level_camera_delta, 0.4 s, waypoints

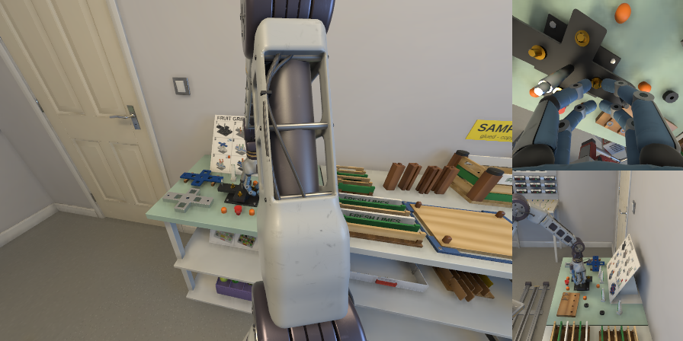R -5 446 595, 0 100 1, 94 0 33, 13, tips 18 -16 147, 18 14 146, -18 10 146, -18 -10 146. Base. Head -52 31. Camera 511, 0 51 86, 100 0 0

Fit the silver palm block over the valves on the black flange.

R500501500500500500503t500499499i500502500m500505500r500494500 B500500500
